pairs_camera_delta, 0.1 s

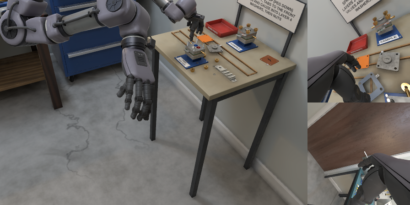R -58 4 757, -38 87 31, 56 49 -67, 96, tips 15 -12 123, 26 105 124, 5 106 125, -16 106 122, -40 102 103. L 213 -345 1489, -1 74 67, -55 56 -63, 68, tips 15 -5 124, 24 -88 125, 5 -88 125, -11 -40 66, -27 -37 60. Base. Camera 797, 3 -75 -66

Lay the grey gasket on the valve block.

R: position x=+0 y=+0 z=+0 rotation rx=+0.1 ry=+0.0 rz=+0.0 thumb thumb_x=+0 thumb_y=+0 thumb_z=+0 | L: position x=-1 y=+1 z=+3 rotation rx=+0.7 ry=-3.7 rz=-2.6 thumb thumb_x=+0 thumb_y=-1 thumb_z=+0 index index_x=+0 index_y=+0 index_z=+0 middle middle_x=+0 middle_y=+0 middle_z=+0 ring ring_x=+0 ring_y=+0 ring_z=+0 little little_x=-1 little_y=+0 little_z=+0 | base forward=+0 left=+0 turn_left=+0.0
